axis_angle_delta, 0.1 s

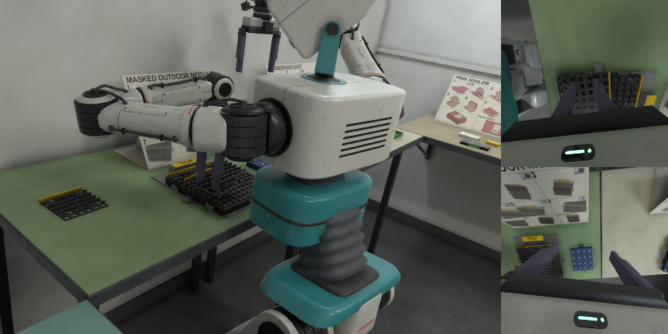R 569 -270 312, 0 0 -100, -9 -100 0, 128. L 307 101 71, 0 0 -100, 97 26 0, 41. Base. Camera -501 755 551, 66 -65 -38, -66 -74 13

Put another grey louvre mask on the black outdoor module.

right position: 0.0 0.0 0.0
left position: -1.8 -1.6 -0.9; rotation: -0.05 0.02 -1.00 6.0; gripper: 2.8
base: 0.0 0.0 0.0
